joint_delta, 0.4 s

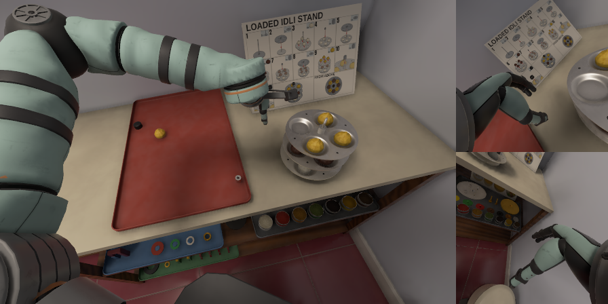R joints 41 135 -77 144 23 -15 98, 303 -409 72, -7 7 -100, 100 -2 -7, 81, tips 13 -10 103, 18 89 104, 3 90 105. L joints 110 59 -95 112 -145 78 -92, 577 108 153, 11 -20 -97, -95 -30 -4, 47, tips 12 -9 104, 20 -69 105, 5 -69 105. Torso joints 177. Base. Head 22 41. Camera 179 30 506, 54 28 -79, 36 -93 -8

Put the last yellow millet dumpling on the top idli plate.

R499500501500501499500500 L485608445549469568532499t500500500i500500500m500500500 B500500500
